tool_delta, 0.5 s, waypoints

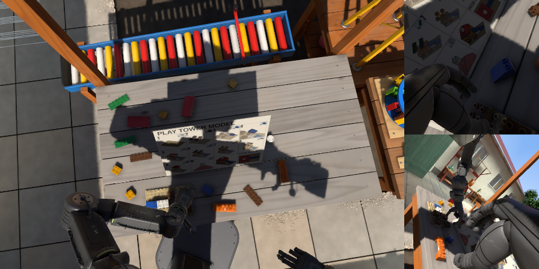R 294 941 -251, -44 87 22, -78 -49 38, 42, tips 13 12 104, 20 67 105, 5 67 105, -9 34 55, -18 33 50. L -39 1115 -62, 0 100 0, -42 0 -91, 42, tips 13 -12 104, 20 -66 105, 5 -67 105, -8 -34 55, -18 -33 50. Base. Camera 1933, 1 98 17, 100 -1 0

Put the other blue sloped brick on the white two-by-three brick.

R499500500500500500501t500500500i500501500r500500499l500500500 L567446500500501532501t500500500i500500500m499500500r500500499l500500499 B500500500
